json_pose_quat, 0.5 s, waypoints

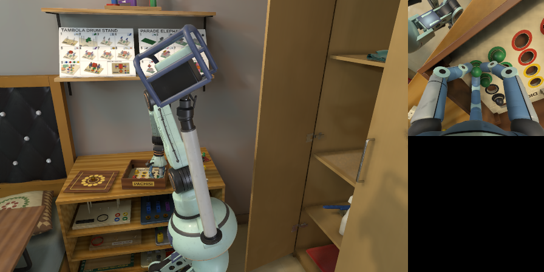R 74 -357 31, 8 9 -99, 29 -95 -6, 17, tips 0 -16 146, 15 9 146, -15 8 146. Base. Camera 86 1085 858, -18 -91 -36, -98 19 1
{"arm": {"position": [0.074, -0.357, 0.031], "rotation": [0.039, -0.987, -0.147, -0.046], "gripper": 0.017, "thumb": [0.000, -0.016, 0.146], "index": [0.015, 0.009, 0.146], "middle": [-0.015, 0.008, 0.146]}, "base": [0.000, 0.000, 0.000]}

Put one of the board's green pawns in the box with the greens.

{"arm": {"position": [0.074, -0.357, 0.028], "gripper": 0.027, "thumb": [0.000, -0.020, 0.146], "index": [0.019, 0.010, 0.146], "middle": [-0.018, 0.011, 0.146]}}
